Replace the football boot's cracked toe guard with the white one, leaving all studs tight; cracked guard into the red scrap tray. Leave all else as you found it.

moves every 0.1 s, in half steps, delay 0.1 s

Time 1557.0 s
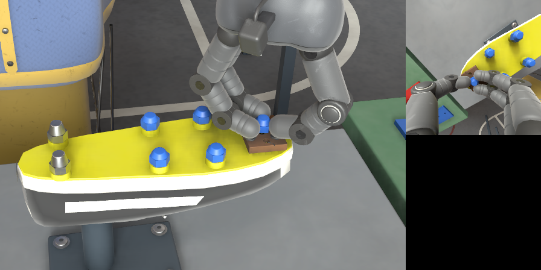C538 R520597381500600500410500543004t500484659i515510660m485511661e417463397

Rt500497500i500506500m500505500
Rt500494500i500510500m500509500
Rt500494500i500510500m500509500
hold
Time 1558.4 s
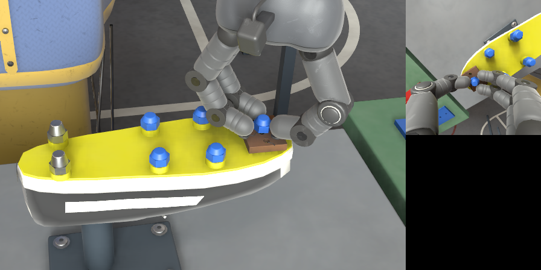C538 R520597381500600499411500545011t500483658i515517660m485516660e417463396

Rt500498500i500496500m500495500
Ri500496500m500495500
Ri500496500m500495500
R500498500500498500500i500495500m500495499
Rt500501500i500501500m500499499
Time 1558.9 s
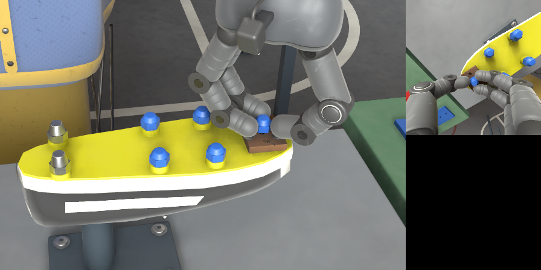C538 R520597381500600499411501545007t500482658i515511660m485511661e416463397

R502498501500496500500t500503499i500500499m500498498
R502498501500496500500t500504499i500499499
Rt500501499i500501499m500500498
Rt500497500i500506500m500506499
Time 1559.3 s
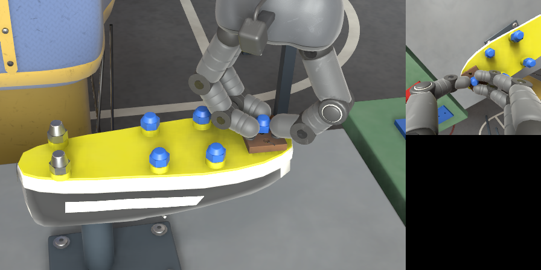C538 R520597381500600500410500543005t500483658i515511660m485511660e417463397

Rt500495501i500509501m500509500
R499498502t500495501i500509501m500509501
Ri500505501
Ri500502500m500502500
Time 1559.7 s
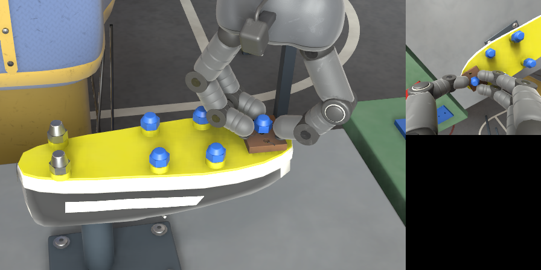C538 R521597380500600500410500543017t500480658i515519660m485519660e417463397

hold
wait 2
R500498503500502500500
R500498503500504500500t500505500i500495500m500496500
Rt500506500m500495500
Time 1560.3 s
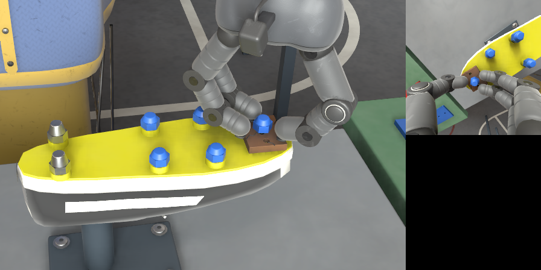C538 R521597381500600500410500544020t500478659i515521660m485520660e417463396

Ri500495500m500495500
Rt500504500i500495500m500495500
Rt500503500i500495500m500495500
Rt500498500i500495500m500495500
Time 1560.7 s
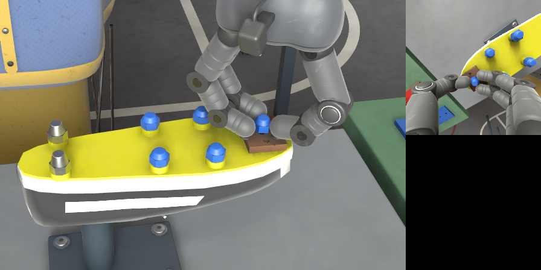C538 R521597381500600500410500545009t500484659i515515660m485515660e416464396

Ri500495500m500495500
Ri500500499m500494500
Rt500502499i500499499m500499499
R502498501500498500500t500504498i500498498m500499498
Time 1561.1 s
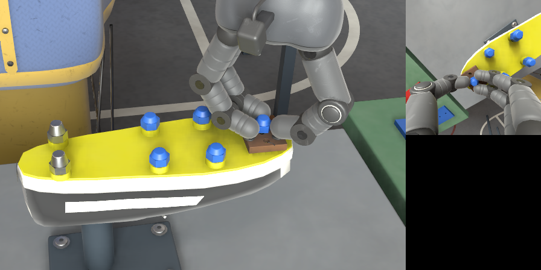C538 R520597381500600500410500544007t500482659i515511660m485510661e416463396

Rt500506497i500496498m500498497
R502498501500496500500t500503499i500497499m500498499
Rt500499500i500499500m500499500
Rt500497501i500501501m500500501
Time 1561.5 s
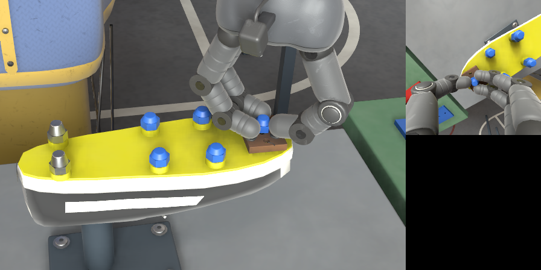C538 R521597381500600500410500543004t500485658i515511660m485511660e417463397

Rt500496500i500503500m500502500
Rt500495500i500504500m500503500
Rt500495500i500505500m500505500
Ri500509500m500510500
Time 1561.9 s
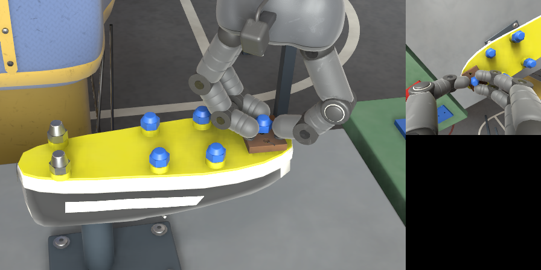C538 R521597381500600500409500542010t500481658i515513660m485513661e417463397

Rt500499500i500507499m500510499
Ri500504499m500505499
Ri500501500
Rm500498500
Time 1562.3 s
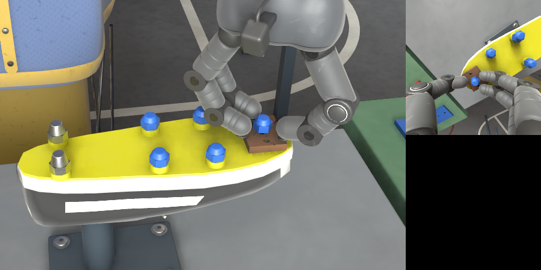C538 R521597381500600500409500542021t500478658i515521660m485521660e417463397

hold
R498498503500504500500
R498498503500506500500t500504500i500496500m500496500
Ri500495500m500495500
R500498503500502500500t500504500i500495500
Rt500503500i500495500m500495500
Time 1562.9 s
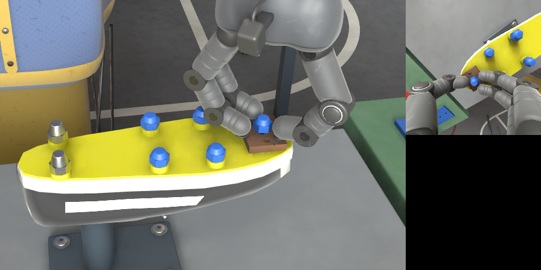C538 R520597381500600500411500545014t500481658i515517660m485517660e416464396

Rt500503500i500495500m500495500
Rt500503500i500495500m500495500
R499498502t500499500i500495500m500495500
Ri500499500m500495500
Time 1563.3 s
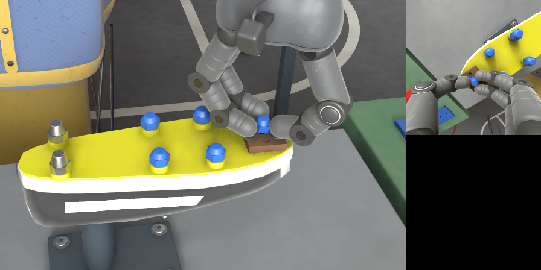C538 R521597381500600500411500545007t500484658i515513660m485513660e416464396

Ri500501500m500495500
Rt500503499i500499499m500500499
R502498501500498500500t500505498i500497498m500499498
R502498501500496500500t500504499i500497499
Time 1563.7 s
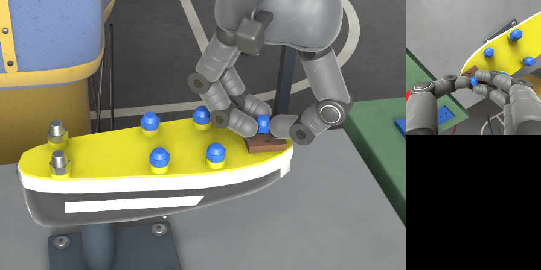C538 R520597381500600500411500545006t500483658i515512660m485510660e416464396

R499498502500496500500t500503499
R499498502500496500500t500501500i500499500
Rt500499500i500501500m500500501
Rt500498500i500502500m500502500
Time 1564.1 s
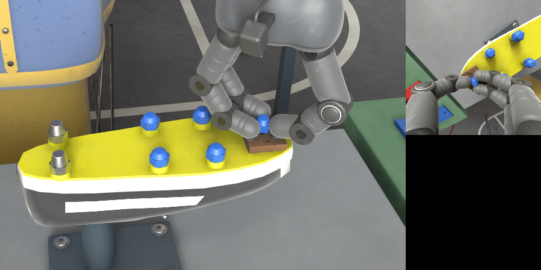C538 R520597381500600500409500542006t500483658i515512660m485511660e416464396

Rt500497500i500503500m500503500
Rt500496500i500504500m500504500
Rt500494500i500508500m500509500
Rt500497500m500509500
Rm500506500
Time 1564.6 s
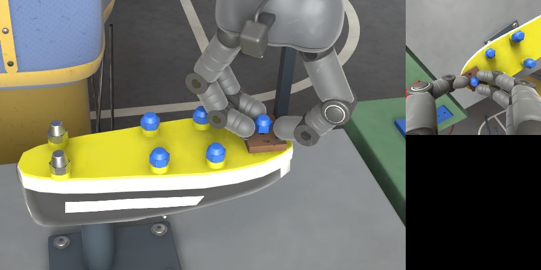C538 R520597381500600500409500543017t500478658i515517660m485517660e416464396

Rm500502500
hold
Rm500499500
R500496503500502500500
R500496503500504500500
R500496503500504500500t500505500i500495500m500495500
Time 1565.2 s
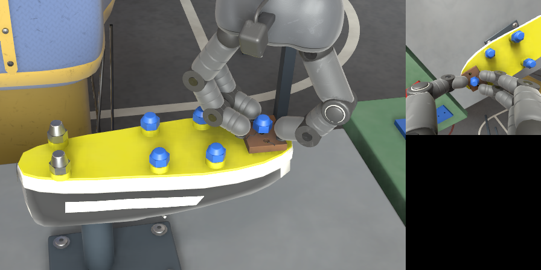C538 R520597381500600500410500543020t500478658i515520660m485521660e416464396

R500498503500504500500m500495500
Ri500495500m500495500
Rt500503500i500495500m500495500
Rt500503500i500495500m500495500
